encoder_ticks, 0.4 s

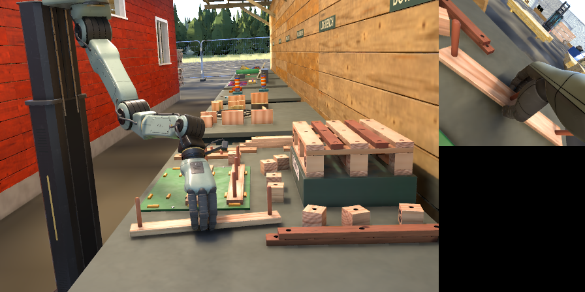R joints 37 38 57 -19 -63 33, 643 -484 26, 0 -1 -100, 40 -91 1, 44, tips 20 24 148, 27 87 150, 5 87 150, -16 85 145. Torso joints 666. Base. Camera 946 -1457 459, -25 94 -22, 97 25 -5
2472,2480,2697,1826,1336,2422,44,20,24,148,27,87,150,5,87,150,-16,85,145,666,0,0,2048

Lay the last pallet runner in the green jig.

2474,2466,2864,1862,1195,2340,29,23,60,138,26,66,145,6,76,147,-16,82,145,666,0,0,2048
